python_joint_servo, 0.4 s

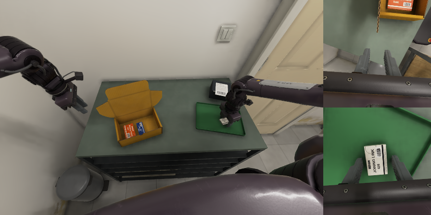R joints 89 73 -121 89 -61 -9 16, 414 -494 19, 0 -17 -99, -100 -1 0, 57. L joints 110 40 -118 83 -68 25 -132, 564 216 208, 2 -20 -98, -100 -7 0, 28. Torso joints 825. Base. Head -16 52. Camera 128 -22 669, 59 -17 -79, -27 -96 0
right.servo_j([1.550, 1.267, -2.110, 1.555, -1.059, -0.163, 0.288])
right.gripper.move(0.057)
left.servo_j([1.920, 0.707, -2.055, 1.453, -1.188, 0.430, -2.298])
left.gripper.move(0.028)
torso.move(0.825)
base.move(0.000, 0.000, 0.000)
head.move(-0.278, 0.909)

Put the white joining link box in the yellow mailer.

right.servo_j([1.551, 1.268, -2.109, 1.554, -1.060, -0.162, 0.285])
right.gripper.move(0.037)
